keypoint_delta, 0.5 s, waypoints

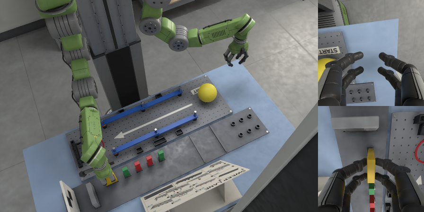R -291 1228 396, 0 100 0, -43 0 90, 10, tips 18 -12 147, 18 14 146, -18 13 146, -18 -13 146. L 337 1184 986, 0 100 0, 96 0 29, 32, tips 18 24 147, 18 -24 146, -18 -24 147, -18 24 146. Base. Camera 1325, -4 85 52, 100 5 0

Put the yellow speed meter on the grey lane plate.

R502475505496501510504501492t500520490i500473486m500473486r500526487 L500500499495500500504500503t500500500i500500500m500501500r500499500 B500500500
